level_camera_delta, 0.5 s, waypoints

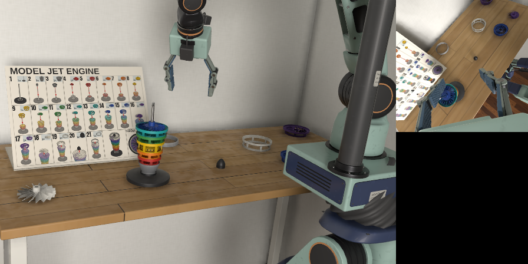R 7 266 1264, 8 87 49, 98 1 -18, 98. Base. Camera 1300, 3 30 95, 100 -10 0

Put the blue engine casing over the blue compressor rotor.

R661576605500557499515 B500500500
